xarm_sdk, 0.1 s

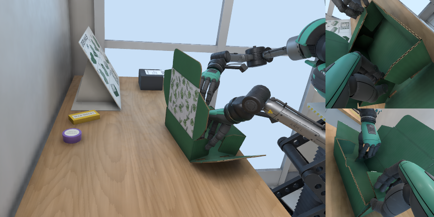R 511 -12 93, 19 40 -90, 35 82 44, 21, tips 15 24 123, 21 60 124, 4 60 124, -12 59 122, -27 61 109. L 535 205 44, 35 10 -93, -28 96 0, 0, tips 17 -37 124, 24 -51 126, 4 -47 123, -12 -49 120, -28 -48 109. Base. Camera 687 891 454, -2 -91 -41, -100 -2 8
right.set_servo_cartesian([511.4, -11.6, 92.5, 153.9, 0.8, 156.3])
right.set_gripper_position(186)
right.move_thumb(14.8, 24.3, 123.2)
right.move_index(20.7, 60.2, 124.2)
right.move_middle(4.2, 60.4, 124.4)
right.move_ring(-12.2, 59.0, 121.6)
right.move_little(-27.4, 60.8, 109.1)
left.set_servo_cartesian([534.7, 204.6, 44.0, -180.0, 21.3, -164.0])
left.set_gripper_position(0)
left.move_thumb(17.0, -36.5, 124.5)
left.move_index(23.5, -51.1, 126.0)
left.move_middle(3.9, -47.1, 123.3)
left.move_ring(-11.9, -48.6, 120.4)
left.move_little(-27.5, -47.7, 108.8)
base.move(0.0, 0.0, 0.0)

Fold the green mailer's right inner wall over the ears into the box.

right.set_servo_cartesian([511.8, -11.5, 85.7, 154.4, 0.5, 156.5])
right.set_gripper_position(241)
right.move_thumb(14.8, 24.3, 124.2)
right.move_index(20.7, 67.2, 125.2)
right.move_middle(4.2, 68.4, 125.4)
right.move_ring(-12.2, 68.0, 121.6)
right.move_little(-27.4, 69.8, 109.1)
left.set_servo_cartesian([533.7, 202.3, 39.7, -180.0, 20.8, -164.4])
left.move_thumb(14.8, -56.7, 116.4)
left.move_index(20.2, -40.2, 121.0)
left.move_middle(3.9, -46.3, 122.6)
left.move_ring(-11.6, -47.6, 119.5)
base.move(-0.1, 0.0, 0.0)
